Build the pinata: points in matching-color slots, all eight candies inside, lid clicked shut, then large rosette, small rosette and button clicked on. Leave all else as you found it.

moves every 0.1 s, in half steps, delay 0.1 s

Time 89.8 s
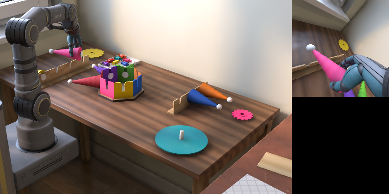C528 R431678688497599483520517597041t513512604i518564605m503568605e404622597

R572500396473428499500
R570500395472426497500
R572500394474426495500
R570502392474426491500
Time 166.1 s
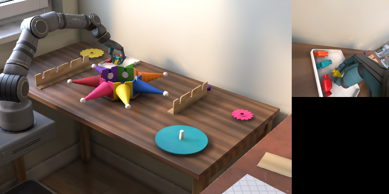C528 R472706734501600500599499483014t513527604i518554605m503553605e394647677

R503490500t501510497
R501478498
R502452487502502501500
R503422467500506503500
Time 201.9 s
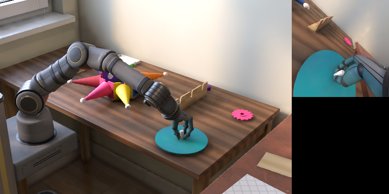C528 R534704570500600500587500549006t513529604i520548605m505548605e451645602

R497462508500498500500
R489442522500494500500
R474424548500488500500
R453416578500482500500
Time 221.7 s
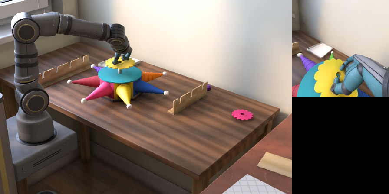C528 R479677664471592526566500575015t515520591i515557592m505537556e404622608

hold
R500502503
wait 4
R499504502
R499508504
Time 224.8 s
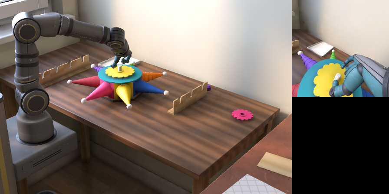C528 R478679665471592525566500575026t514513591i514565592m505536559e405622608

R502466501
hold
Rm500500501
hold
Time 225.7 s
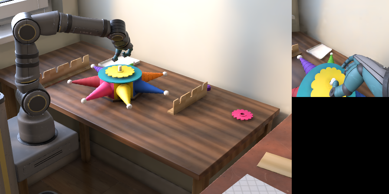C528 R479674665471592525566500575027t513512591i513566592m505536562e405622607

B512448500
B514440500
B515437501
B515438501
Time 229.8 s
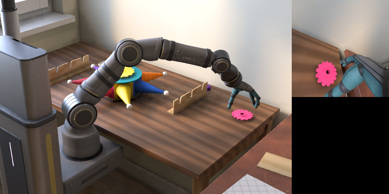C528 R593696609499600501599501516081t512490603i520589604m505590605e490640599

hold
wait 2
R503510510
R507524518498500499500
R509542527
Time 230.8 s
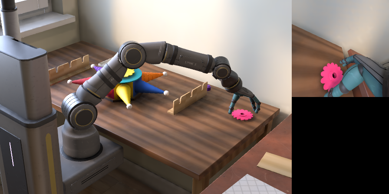C528 R595705614500600500599500516081t512490603i520589604m505590605e492643602

R502516501t500509501
Rt500506500i500495500m500494500
R500502500t500506500i500495500m500494500
Rt500501500i499500500
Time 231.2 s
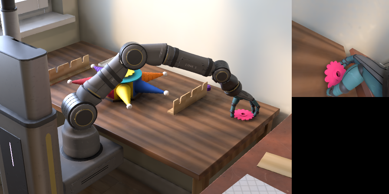C528 R595707614501600500599499516072t512499604i520583605m505584605e493644602

Rt500502500i500499500m500499500
Rt500507501i500496501m500497501
Rt500511501i500493501m500495501
Rt501513501m500494501
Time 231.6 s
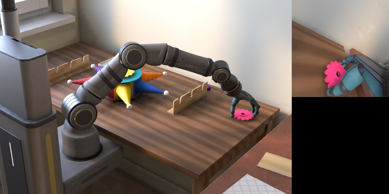C528 R595707614501600500599499516071t512500604i520583605m505583605e493644602

hold
hold
R500498500t501511500
R500492500
R500484500
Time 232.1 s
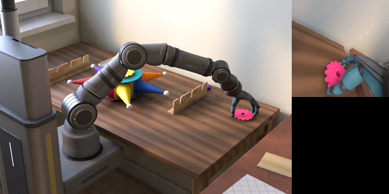C528 R595707614501600500599499516069t513501604i520582605m505583605e493644602

R499476502
R488460506500492500500
R470444513499484502500
R439428527499470502500
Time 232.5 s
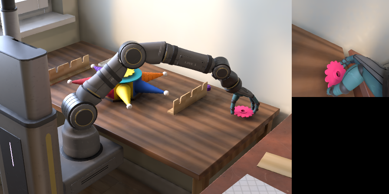C528 R594703615500600500598500517069t513501604i520582605m505582605e492643602

R407422540499460502500
R378430555502458501500
R358442560502462501500
R346458566502470501500
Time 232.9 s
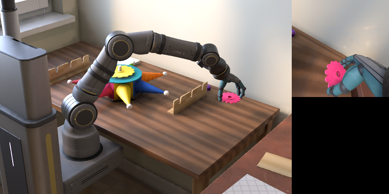C528 R582693620500600499594500534069t513501604i520582605m505582605e482634598

R342468568500476503500
R341476570500478503500
R342478568500480503500
R339478569499480502500
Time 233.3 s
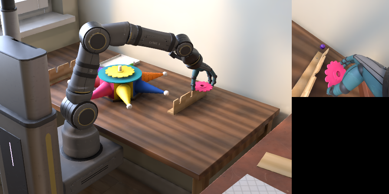C528 R554686632501600500587499550069t513501604i520582605m505582605e463624592

R341478567499480502500
R339478569499480502500
R342478568500480503500
R342478568500480503500
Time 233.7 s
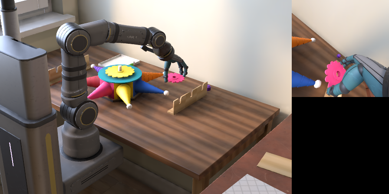C528 R528682643501600500581499559069t513501604i520582605m505582605e447622582

R342478568500480503500
R342478568500480503500
R343478567499480502500
R354480562500482503500t499511501i500494501
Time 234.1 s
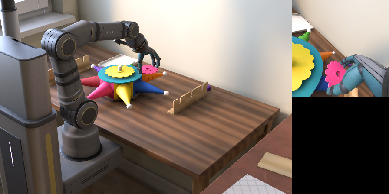C528 R503679654500600500574499568069t513501604i520582605m505582605e437624574

R369482556499484502500
R400486545500488503500
R430490532500490503500
R460494520
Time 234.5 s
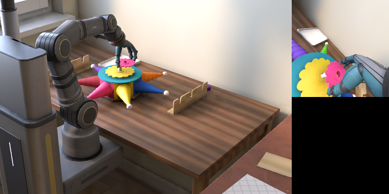C528 R483676663500600500568500574069t512501605i521582605m505582605e433625571

R480498510
R492498504t501512500i499494501m500495500
hold
hold
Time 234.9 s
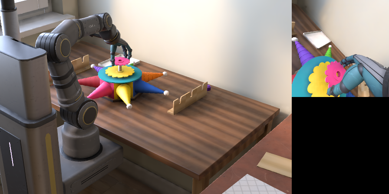C528 R478675665499600500566500575069t512501604i520582605m505582605e433625571

hold
R502500501
hold
hold
Rt502511501
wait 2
R501504498497500498500
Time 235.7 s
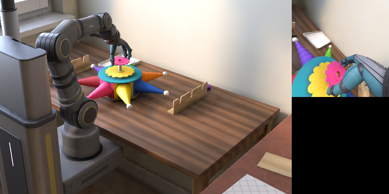C528 R478675665499600500566500575069t513501604i520582605m505582605e433625571

R501508496495500494500
R499514494495500494500
R501518496495500494500
R500520497
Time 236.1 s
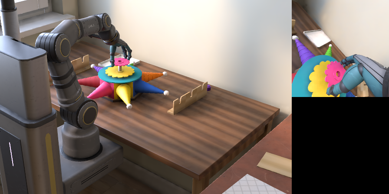C528 R478676665501600498566501575069t513501605i520582605m505582605e433625571

R501524498
R501526498
R503530500
R503528500
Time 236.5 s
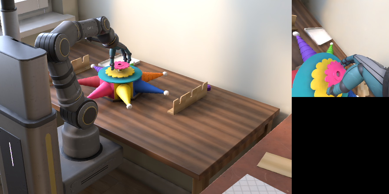C528 R478679664503600497566500575069t513501605i520582605m505582605e433625572

R502522501t499511500
hold
hold
hold
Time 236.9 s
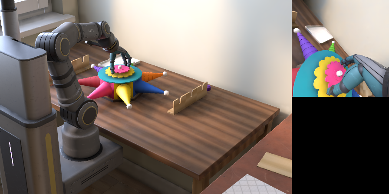C528 R478684664503600496566500575069t512501604i520582605m505582605e433625572

hold
Rt500506501i500497501m500497500
R503500500t501500500i500500501m500499500
Rt500499500i500501500m500501500
R502498501t500499500i500501500m500502500
R502490501t500498500i500502500m500503500
R502480501t500498500i500503500m500503500
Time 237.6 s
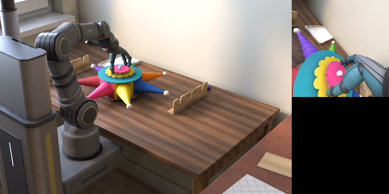C528 R478684664503600496566500575073t512499604i520584605m505584605e433625572

R503462500t500491499i500505499m500505500
R501450498i500503499
R500450500t501494499
R500460500
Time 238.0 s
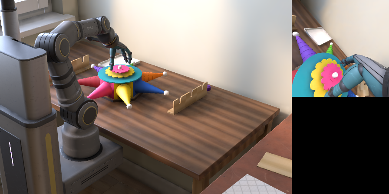C528 R478678664503600497566500575081t512490603i520589604m505589605e433625571

R502476501
hold
hold
hold
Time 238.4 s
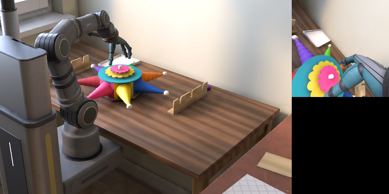C528 R478674664503600497566500575081t513489603i520589604m505589605e433625571

R519504502500502500500t500503501i500497501m500497500
R539508502500508500500t500508501i500492501m500492500
R578518504502516501500t500511501i500489501m500488500
R614526506502524501500t500512500i500488500m500488500
R644534509502530501500t500512500i500489500m500488500
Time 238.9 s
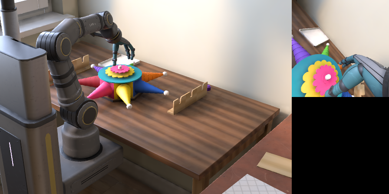C528 R483675664503600496569500573073t513497605i520581606m505582605e434624573

R661540510502534501500t500512500i500489500m500489500
R668540510502538501500t500505500i500498500m500497500
R674542509503538500500t500502500i500499500m500499500
R674542509503538500500i500499500m500499500
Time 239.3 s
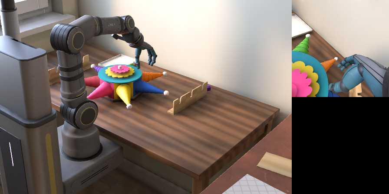C528 R507681666501600497580501559047t513509605i520569606m505569605e444622585

R674542509503538500500t500505500i500496500m500497500
R674542509503538500500t500502500i500499500m500498500
R674542509503538500500t500502500i500499500
R670542509504536498500t500506499i500496499m500496499
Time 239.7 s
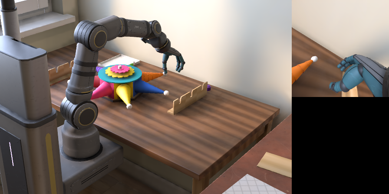C528 R535687667499600497591502541044t513512605i520568606m505568605e462625597

R661538507504534498500t499500500i500499500m500499500
R634532506504530498500
R602524505502524497500
R562514504t500499500
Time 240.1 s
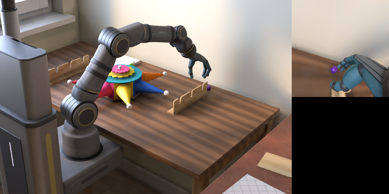C528 R558693668499600499597502524040t513514604i520566605m505566605e479635608

R533506503
R514502501501502498500
hold
hold
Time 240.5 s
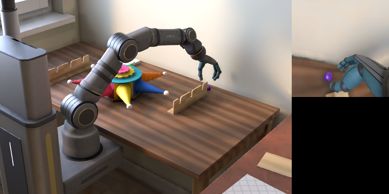C528 R569696669500600500599500516042t512512604i520567606m505567605e484641612

hold
hold
R500510503
R504524505500502500500
R504542508
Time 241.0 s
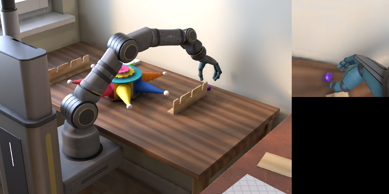C528 R569696669500600500599500516042t512512604i520567606m505567605e484641612

R505552506t500503500i500497500m500497500
R504550505t500505500i500495500m500495500
R500542503i500495500m500495500
R499526502t500504500i500494500m500495500
